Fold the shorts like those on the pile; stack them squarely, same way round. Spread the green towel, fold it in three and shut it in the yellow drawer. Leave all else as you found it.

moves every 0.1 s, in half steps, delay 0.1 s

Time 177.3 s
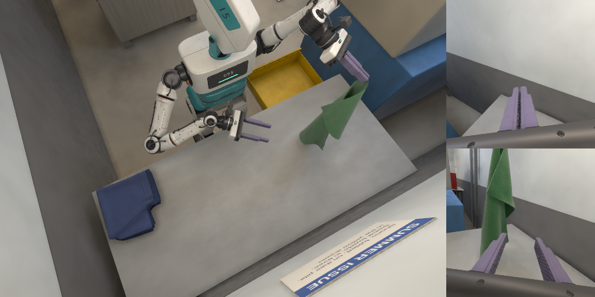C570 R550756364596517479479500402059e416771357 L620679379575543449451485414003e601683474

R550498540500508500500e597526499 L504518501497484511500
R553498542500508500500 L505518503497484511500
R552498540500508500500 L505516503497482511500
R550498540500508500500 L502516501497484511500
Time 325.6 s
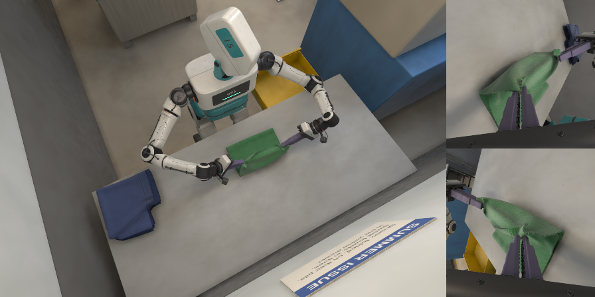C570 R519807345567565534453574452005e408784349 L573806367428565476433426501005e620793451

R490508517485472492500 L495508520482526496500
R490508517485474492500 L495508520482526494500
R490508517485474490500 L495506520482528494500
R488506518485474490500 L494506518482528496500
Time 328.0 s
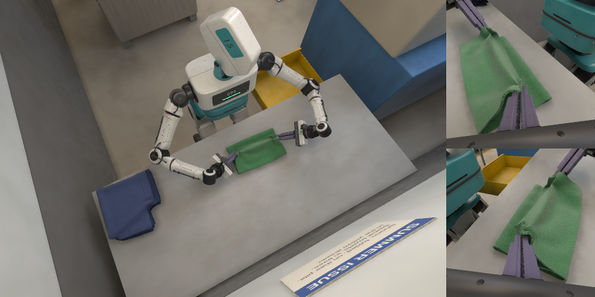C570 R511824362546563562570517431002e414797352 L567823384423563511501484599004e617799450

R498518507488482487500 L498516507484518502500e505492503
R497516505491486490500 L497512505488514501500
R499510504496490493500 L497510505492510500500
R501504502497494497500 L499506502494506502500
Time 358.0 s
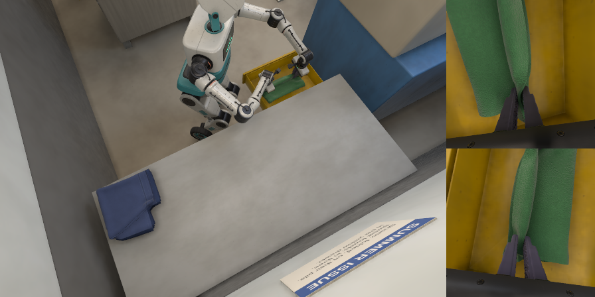C570 R568863490515595528545518413012e522787405 L616862514499598520455482588011e574782560

R501508498484500494500 L501510498482500496500
R499506498486500493500 L500510500484500496500
R499504498488500495500 L500510500487500497500
R499504498491500496500 L500510500489500497500
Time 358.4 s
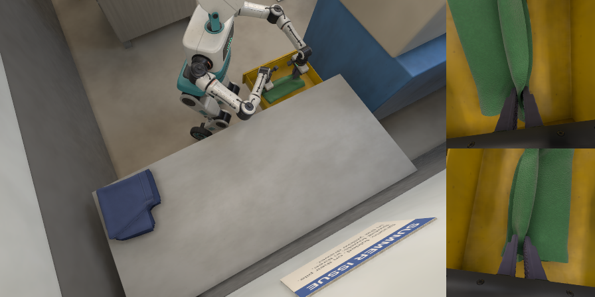C570 R568864489521596517546506411012e525786409 L617863514501600508455493589011e574783569

R501504498493500498500e509492510
L500508500496500499500
hold
hold
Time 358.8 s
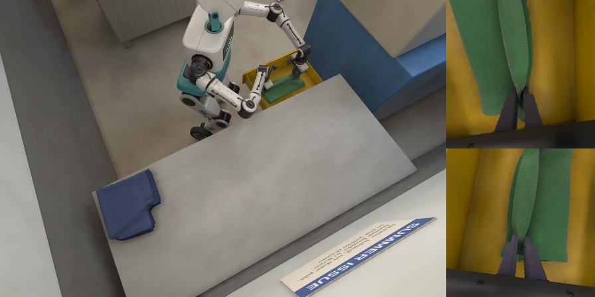C570 R569864489522597514546502411012e527785411 L617863514502600504455498589011e574783572

R500502500498500501510 L500508500500498500510
R498502501498500501508 L499508502500498500509
R499502502500500500514 L497506505498500501515
R497500505 L496504507
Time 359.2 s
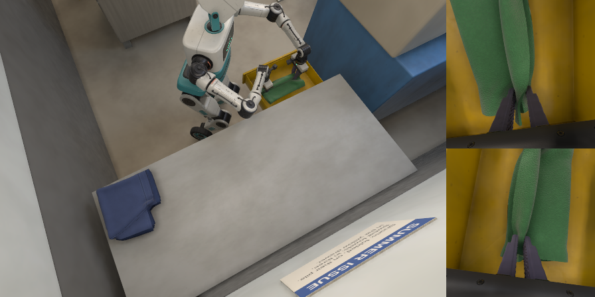C570 R568864489522597513546502411012e527785411 L617863514502600504454498589022e574783573

R496500507500498500513 L496500507499500498511
R496500509 L496502507
R496500509500500500506 L496502507500500500506
R496502509 L496500509
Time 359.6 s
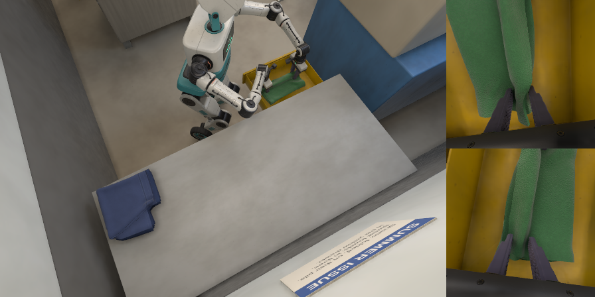C570 R568864491522597514546502411038e528785412 L616864515503600503454498589038e574784575

R496502509500500500506 L496500509500500500506
R496500509 L496502507
R496500507500500500506 L496502507500500500506
R494502508 L496502509
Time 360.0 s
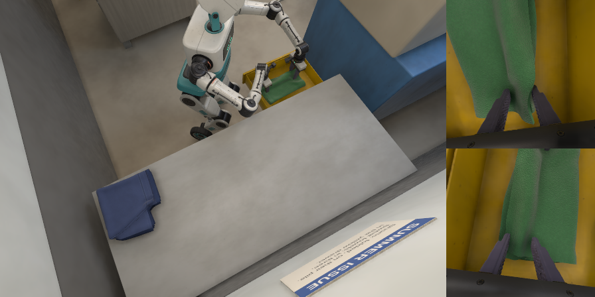C570 R567865493522597513546502411050e528786413 L615864517503600503454499589050e573784578

R494502510500500500506 L496502509501500502506
R496502509 L496502507
R498500507500500500506 L496502507500500500506
R496500507 L496502507
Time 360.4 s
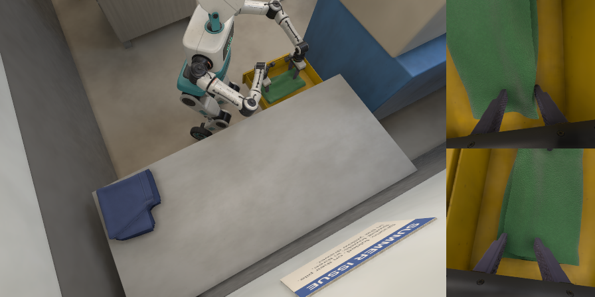C570 R566865494522597513546502411056e529786415 L614864519502600503454498589056e573784579

R496502509500500500506 L496502509500500500506
R496504509 L496502509
R496502507 L496502507
R496500507 L495502505
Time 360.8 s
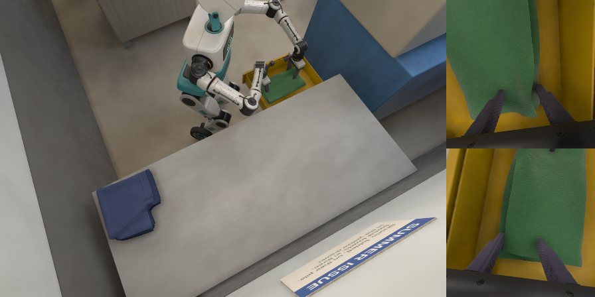C570 R565865496522597513546501411068e529787416 L613865521502600503454498589068e573784582

R497502505 L497502505
R499502502 L499502502
hold
hold
R500496500 L501496502
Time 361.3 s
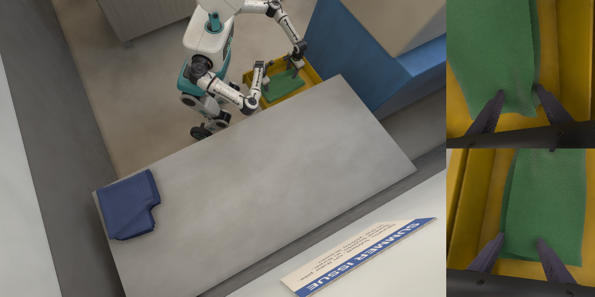C570 R564865497522597513546501411068e530787417 L613865522502600503454498589068e572784583

R500490500 L499488502
R500480500 L499480502
R500474500 L499474502
R500468500 L499468502
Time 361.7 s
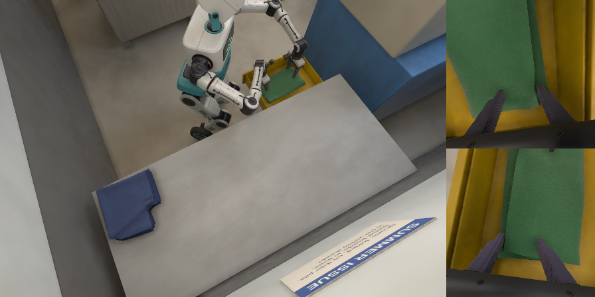C570 R564863497522597513546502411068e530786416 L612863522502600503454498589068e573783584

R500464500 L500462500
R500462500 L500462500
R502462499 L500464500
R502466499 L501466502
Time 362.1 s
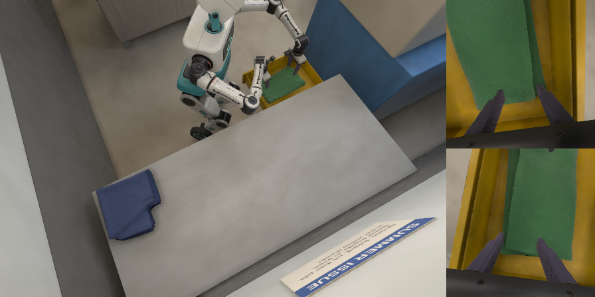C570 R564854497522597513546502411068e531782416 L612854522502600503454498589068e573780585

R500472500 L500470500
R500478500 L500478500
R500484500 L500484500
hold
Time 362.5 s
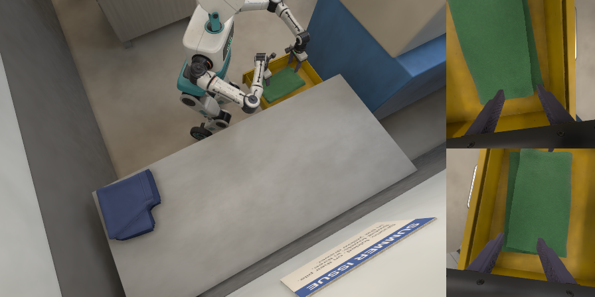C570 R564848497522597513546502411068e531779415 L612848522502600503454498589068e573777585

R500498500
hold
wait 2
R499494498 L499492504498496501497
R499486496 L501482510496492501490
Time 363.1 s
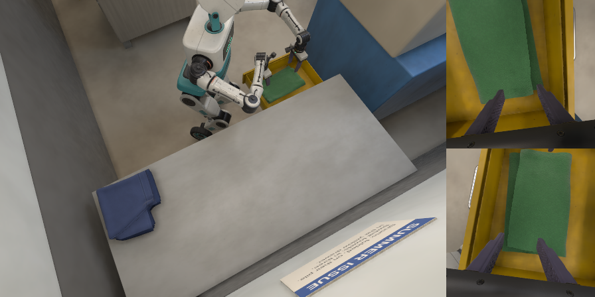C570 R564848497522597513546502411068e531779415 L612848523502600503454498589068e573777585

R500476492499498498500 L501470518492488500500
R499468488499498496500e496476485 L500464525488484501481
R496462486499498496500e496470485 L498458530486480502500
R496460485499498496500 L496458532486476504474
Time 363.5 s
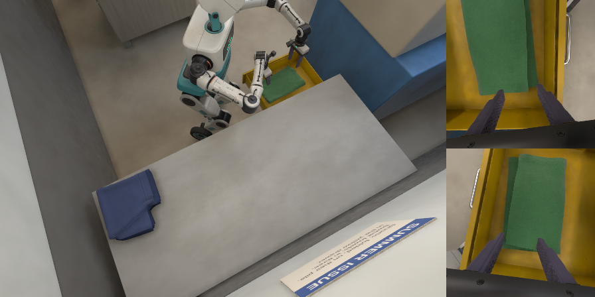C570 R564842495524596513547500412068e531776413 L612841527502600496445504583068e572775592

R496462485498496499500 L490472534485474504500
R496466486498496499500 L486486533484474502486
R498468486499498496500 L482494532484474502500
R498466484499498496500 L484494531485474504493e466494557
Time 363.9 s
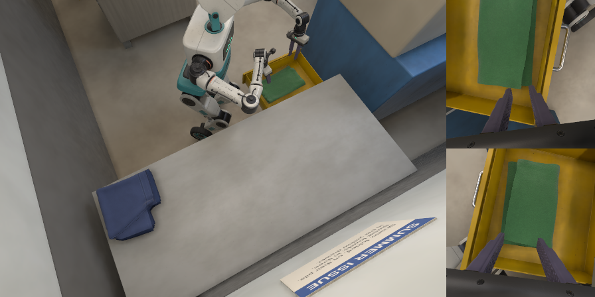C570 R563834492526596513549498413068e529771410 L610835534502599485430512570035e566774604

R496468485 L484492531485476504500
R496468486498498499500 L484492531484476502493
R498468486499498496500 L484492531482474503500
R498468486499498496500 L484494531482474503496
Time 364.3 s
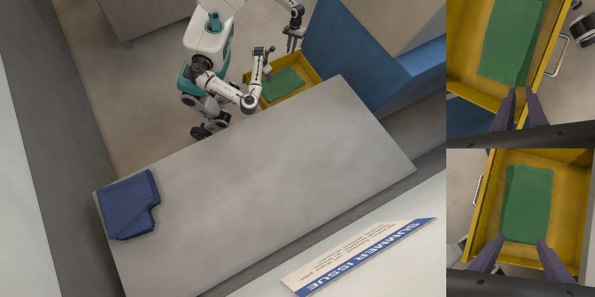C570 R563826488528595512550496414068e528767407 L606834541505596473418519553021e558774617

R496474486497498497500 L487500528484476502500
R497478488497498497500 L489508522485476504496
R497482488499498498500 L491514519485474504500
R499482488499498498500 L490516517484474502497
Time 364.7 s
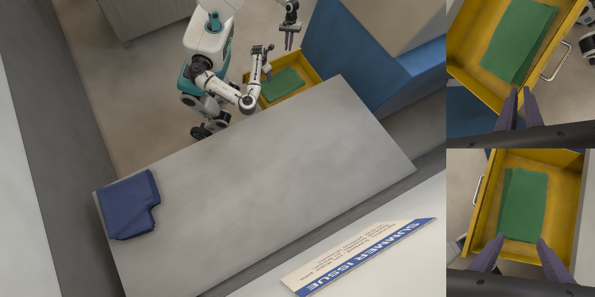C570 R562821486530595512552494414068e526763405 L603834547509592463409522534013e548773627

R499482488499498498500 L490516517482474503500
R497484488499498498500 L491516519482474503500
R496484486497498497500 L491516519484474502500
R499484488497498497500 L490516517484476502490
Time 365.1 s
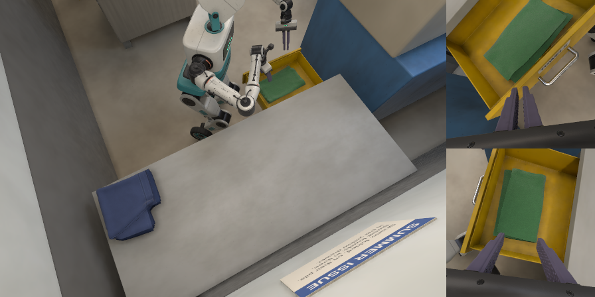C570 R562817483532594512553493415068e524762402 L601838551516587454404524512010e538772634

R499484488499498498500 L491516519484476502500
R497484488499498498500 L493516519484474502500
R497484488499498496500 L493520514484474502500
R499484488 L495526512484474502500
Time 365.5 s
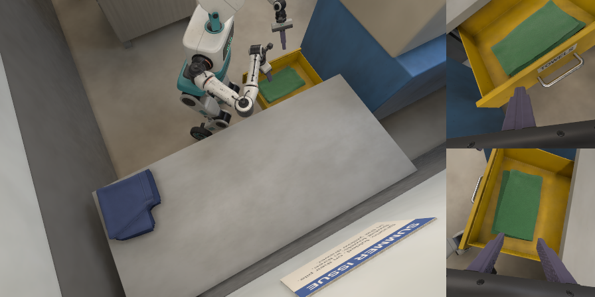C570 R561813480534593511554491416068e522760400 L599841554524581447403522490000e530769638

R498486486499498498500 L495534505484474502500
R496488486497498497500 L499538502484476502500
R496490486497498497500 L500540500484476502500
R498490486499498498500 L502542499484474502500
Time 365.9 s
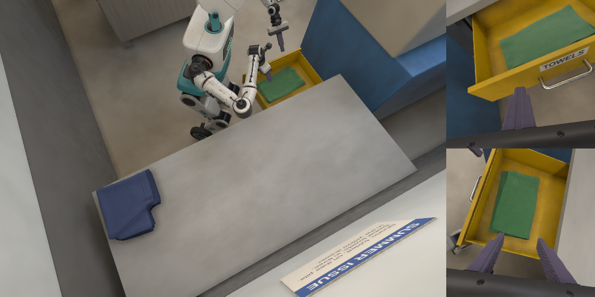C570 R560810477536593511555488417068e520758398 L599849556533575443407518469000e526767640

R498490486499498498500 L503540495486478502500
R497490488499498496500 L506536490490484501500
R497492490 L506530490494490502500
R500494492499498498500 L505520488496494501500
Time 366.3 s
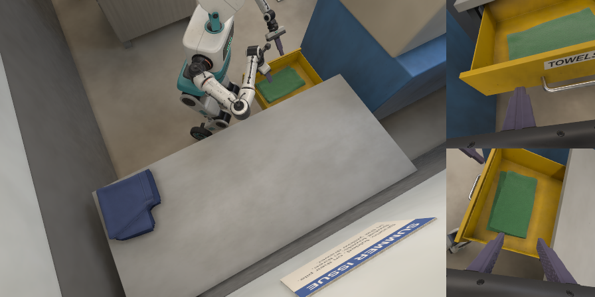C570 R560808475538592511556487418068e517758395 L600857554541570442412513454000e527770639

L502510493
L501504498
hold
L501500502
hold
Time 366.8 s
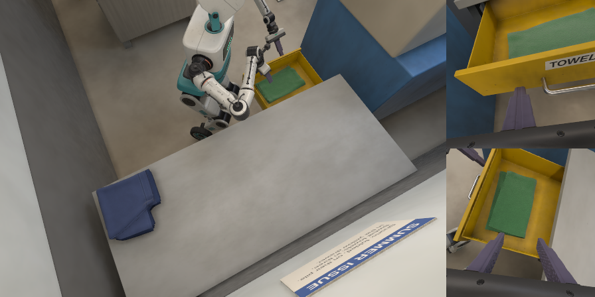C570 R560808474538592511556486419068e516758394 L600859553542570442413513453000e529772638

hold
L503500495
L506500490
L507500488
L507500488
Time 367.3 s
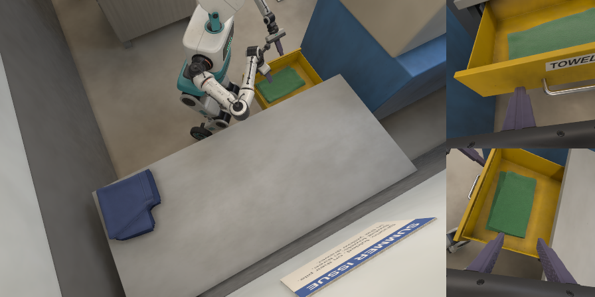C570 R560808474538592511556486419068e516758394 L601859552542570442413513453000e529772638

L507500486
L507498486
L508498485
L510500483
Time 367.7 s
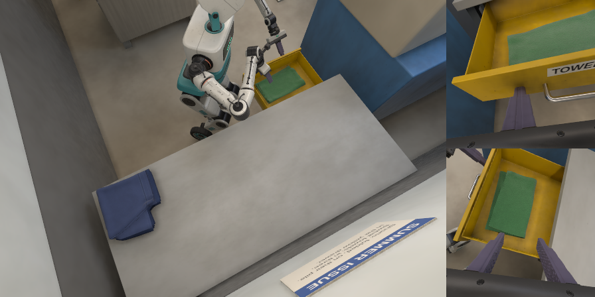C570 R560808474538592511556486419068e516758394 L602859549542570442413513453000e531774637

L512500476
L514500474
L514500469
L517498464
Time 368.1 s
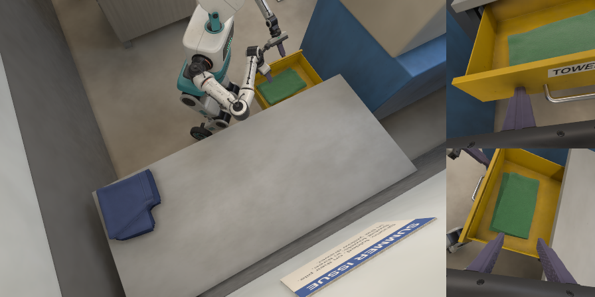C570 R560808474538592511556486419068e516758394 L604859545542570442413513453000e534777635

L519498462
L519498462
L519498462e529514478
L519498462
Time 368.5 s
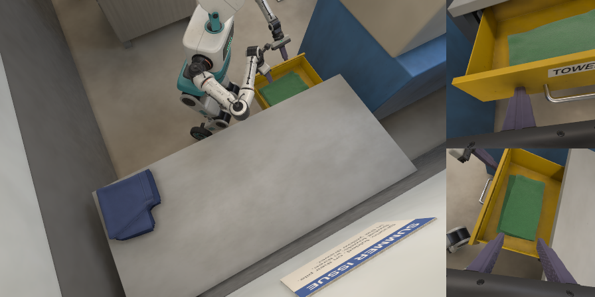C570 R560808474538592511556486419068e516758394 L608859538542570442413513453000e539781632

L517498462
L517500464
L517500462
L517500462
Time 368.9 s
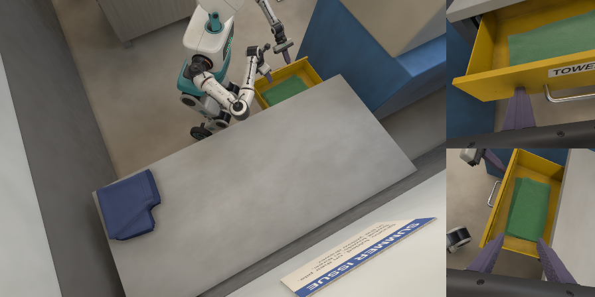C570 R560808474538592511556486419068e516758394 L611859531542570442413513453000e545784627

L517500464
L517500464
L519500464
L519500462
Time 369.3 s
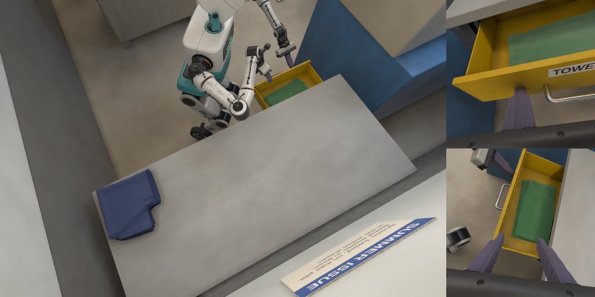C570 R560808474538592511556486419068e516758394 L616859523542570442413513453000e549788622

L517500464
L517498464
L517498464
L519498464
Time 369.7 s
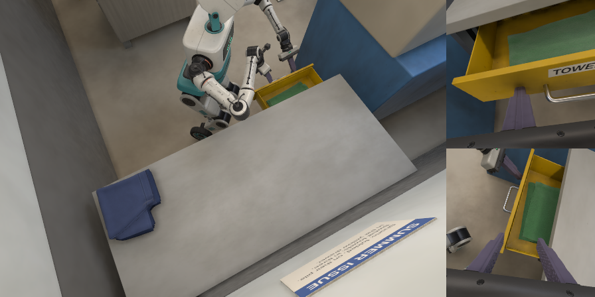C570 R560808474538592511556486419068e516758394 L620859515542570442413513453000e554791615

L519498464
L517500464
L517500464
L517500464
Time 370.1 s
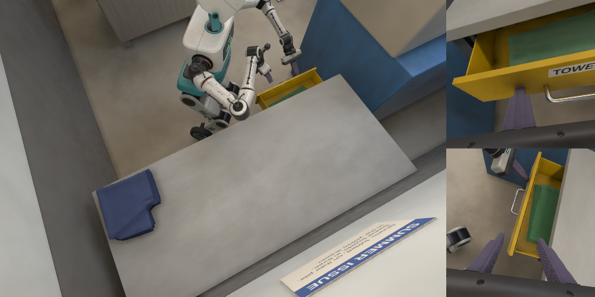C570 R560808474538592511556486419068e516758394 L624859507542570442413513453000e558793609

L517500464
L517500464
L516500467
L515500471
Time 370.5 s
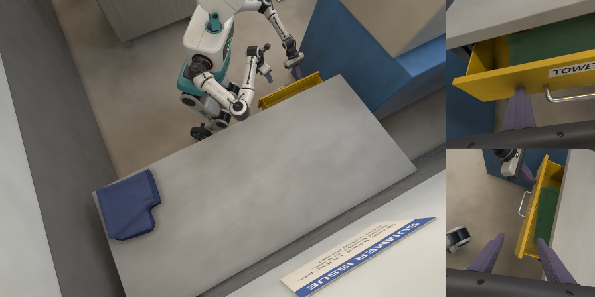C570 R560808474538592511556486419068e516758394 L627859500542570442413513453000e562795602

L512500476
L509500481
L508500485
L507500488
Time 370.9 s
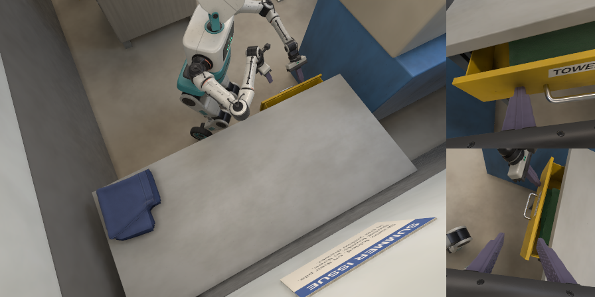C570 R560808474538592511556486419068e516758394 L630859494542570442413513453000e564796596

hold
hold
hold
L501500498
L504500493
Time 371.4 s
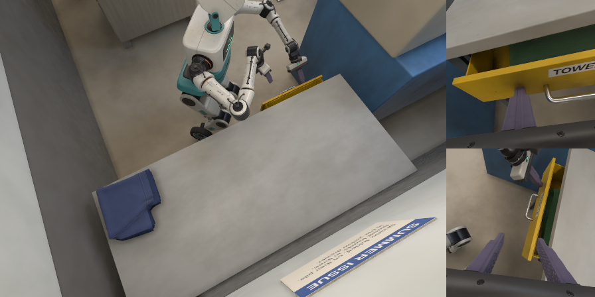C570 R560808474538592511556486419068e516758394 L631859493542570442413513453000e564796595

L505500488
L507500488
L505500488
L505500488
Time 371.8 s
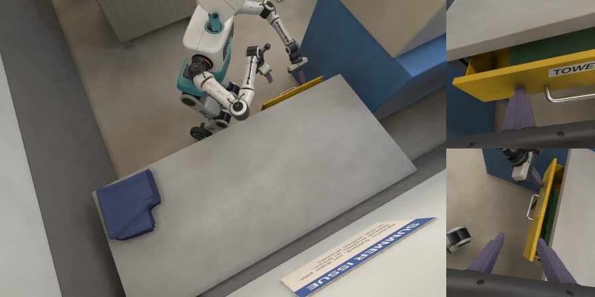C570 R560808474538592511556486419068e516758394 L632859491542570442413513453000e565796593

L505500488
L505500488
L505500488
L505500488
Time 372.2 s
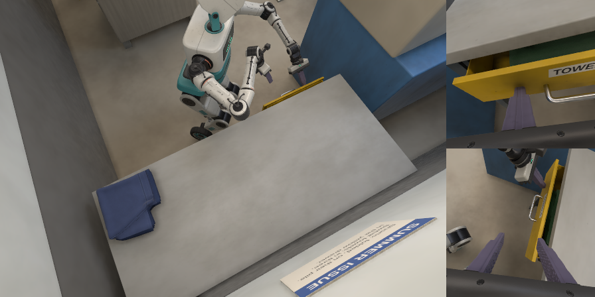C570 R560808474538592511556486419068e516758394 L633859489542570442413513453000e566797591

L507500488
L505500488
L505500488
L505500488
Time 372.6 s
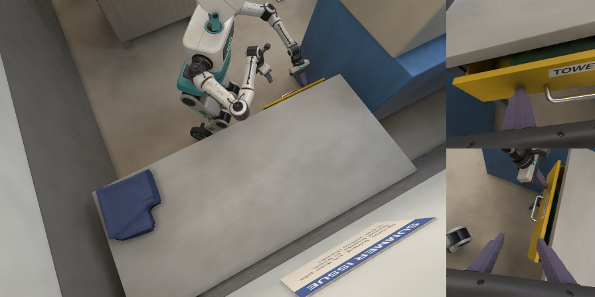C570 R560808474538592511556486419068e516758394 L634859487542570442413513453000e566797588

L507500488
L507500488
L505500488
L505500488
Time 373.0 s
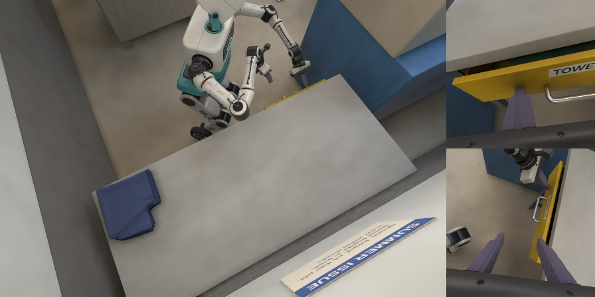C570 R560808474538592511556486419068e516758394 L635859484542570442413513453000e567797586

L505500488
L505500488
L505500488
L505500488
